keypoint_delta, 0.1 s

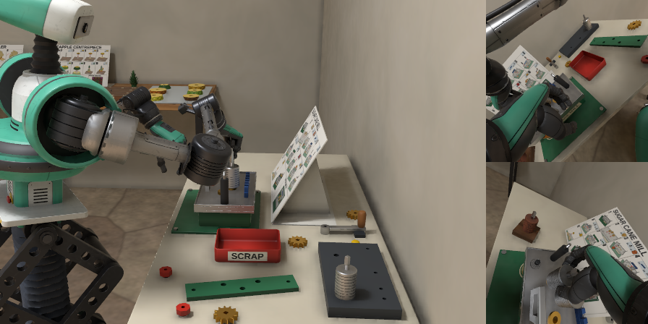R -56 536 1574, 0 100 1, 57 -1 83, 38, tips 15 19 124, 24 72 125, 5 72 125, -10 43 56, -22 41 51. L -202 521 1449, 0 100 0, -97 0 25, 33, tips 15 -23 125, 23 -71 125, 6 -71 125, -10 -40 66, -21 -39 60. Base. Camera 692, 0 33 95, 100 0 0

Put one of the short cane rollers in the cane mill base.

R501500499508501513492501489t503530491i498484496m501486495r500500500l500500500 L499500499497499502505499500t500500500m500500500r500500500l500500500 B500500500
